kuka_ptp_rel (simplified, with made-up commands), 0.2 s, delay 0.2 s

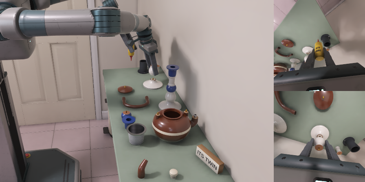R joints 97 26 -107 90 -96 66 -126, 720 -106 84, 25 6 -97, -22 98 1, 49. L joints 100 33 -103 116 -113 63 -118, 640 58 149, 44 -24 -87, 48 88 0, 33. Torso joints 766. Base. Camera 419 -1376 649, 15 87 -47, 99 -16 1

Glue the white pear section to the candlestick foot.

R: PTP_REL {A1 -0.58, A2 -0.10, A3 -0.17, A4 -0.26, A5 -0.49, A6 -0.42, A7 0.07}
R: GRIP(38.6)
L: GRIP(28.3)
